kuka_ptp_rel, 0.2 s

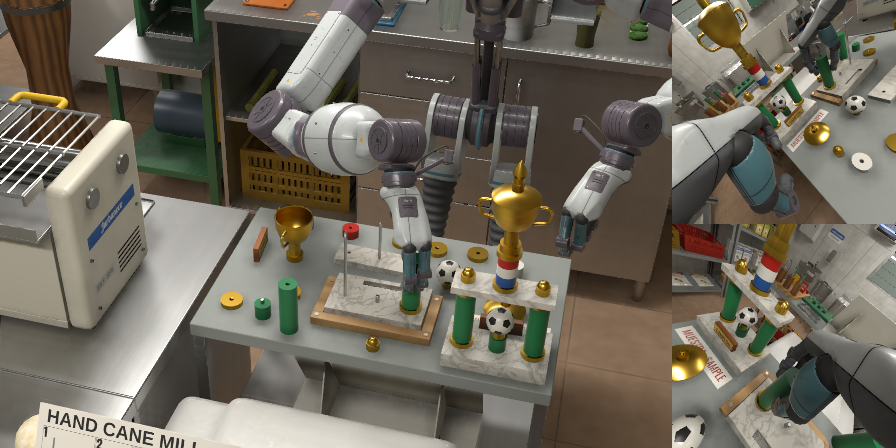R joints 56 25 -47 103 33 -83 30, 720 -18 112, 0 -1 -100, 93 36 0, 29, tips 22 31 154, 34 83 154, 9 79 155. L joints 65 72 -65 126 55 -59 38, 576 271 135, -1 0 -100, -94 34 1, 28, tips 24 -24 133, 25 -92 135, 9 -54 92. Torso joints 552. Base. Camera 2157 236 1273, -78 -22 -58, -27 96 0

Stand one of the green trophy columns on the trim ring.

R: GRIP(38.5)
R: SET_thumb({thumb_x -0.1, thumb_y -5.1, thumb_z 0.0})
R: SET_index({index_x 0.0, index_y 4.6, index_z 0.0})
R: SET_middle({middle_x 0.0, middle_y 6.5, middle_z 0.1})
L: GRIP(28.1)
